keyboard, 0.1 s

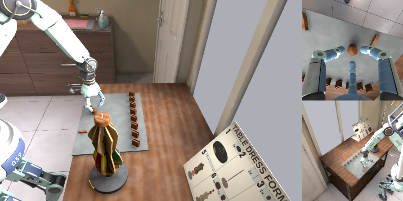R -270 654 779, -1 100 0, 12 0 99, 45, tips 0 -31 147, 26 15 147, -27 15 146. Base. Camera 717, 4 61 79, 100 -7 0

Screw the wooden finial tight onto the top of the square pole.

> f7
